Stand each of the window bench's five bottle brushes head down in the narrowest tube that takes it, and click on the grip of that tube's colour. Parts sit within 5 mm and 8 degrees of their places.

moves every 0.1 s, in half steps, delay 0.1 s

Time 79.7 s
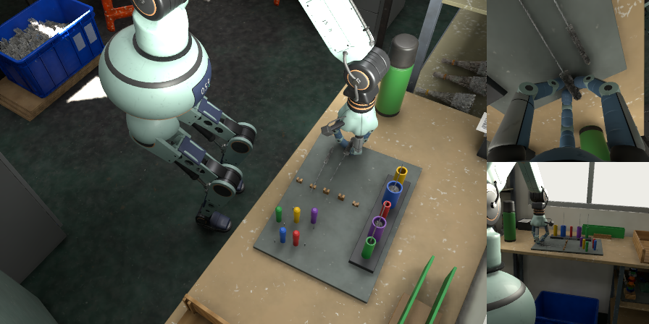C554 R552723419500600500500500600016t500485646i516510646m487505645e501602457

Rt500493501m493506502
Rt500493501i503501500m494506501
Rt500497500m497503500
Rt500499500i501500500m499501500
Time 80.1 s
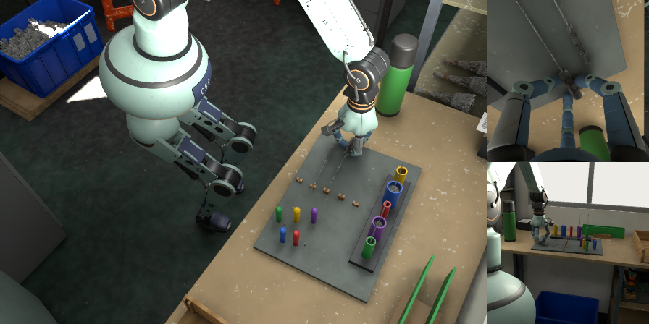C554 R552723419500600500500500600028t500478647i519511646m481511647e501602457

R500498500t500501500
R500486500
R500472500m501499500
R500468500
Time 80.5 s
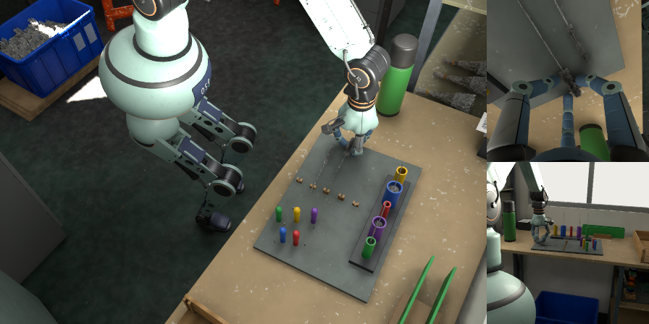C554 R552721419500600499500501600030t500477647i520511646m480512647e500601458

R500474500
R500484500
hold
hold
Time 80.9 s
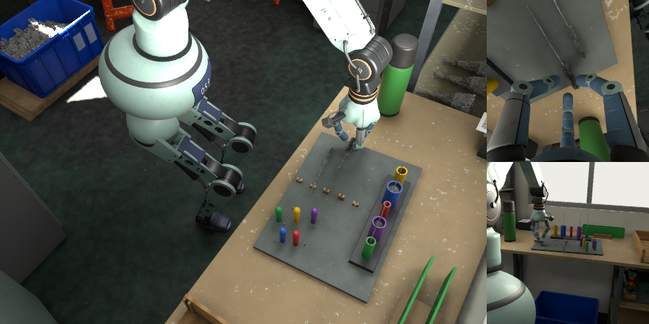C554 R552716419500600500500500600029t500477647i520511646m481511646e498598459

hold
Rt500497501i502502501m497502501
Rt500483505i515509505m485509505
Rt500461505i533519505m467519505
Rt500452500i544525500m460523500
Rt500461495i537521495m463521495
